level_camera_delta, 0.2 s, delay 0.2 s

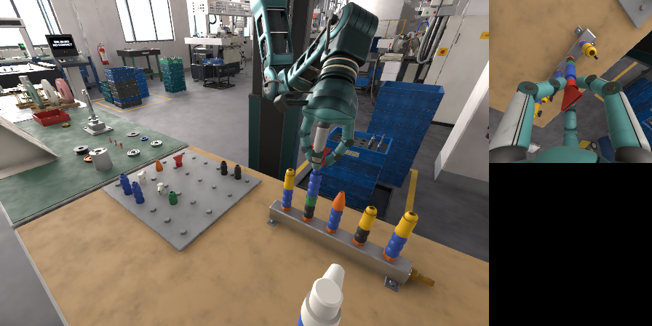R 154 232 394, -1 100 2, 46 -1 89, 18, tips 0 -16 151, 16 9 152, -15 9 152. Base. Camera 438, 0 52 85, 100 1 0

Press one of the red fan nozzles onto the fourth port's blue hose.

R499517500500500500485t500523487i468483476m532485478
